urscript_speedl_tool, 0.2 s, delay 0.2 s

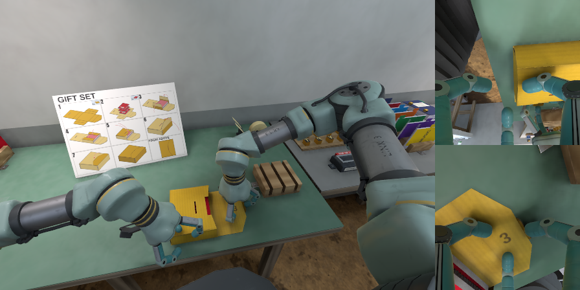R 60 553 368, 9 100 2, 64 -5 -76, 49, tips 0 -32 133, 30 17 133, -27 16 132. L -83 507 247, 43 90 9, -55 18 82, 47, tips 0 31 132, 28 -16 133, -28 -16 132. Base. Camera 556, 0 62 78, 100 0 0

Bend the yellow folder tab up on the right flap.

speedl(in_tool([-0.012, -0.007, 0.002, 0.07, -0.14, 0.04]), a=5) # right
rq_move(168) # right
set_thumb([0.000, 0.000, 0.000]) # right
set_index([0.000, 0.000, 0.000]) # right
set_middle([0.000, 0.000, 0.000]) # right
speedl(in_tool([0.002, 0.001, -0.001, 0.00, 0.00, 0.00]), a=5) # left
rq_move(168) # left
set_thumb([0.000, 0.000, 0.000]) # left
set_index([0.000, 0.000, 0.000]) # left
set_middle([0.000, 0.000, 0.000]) # left
set_base([0.000, 0.000, 0.00])
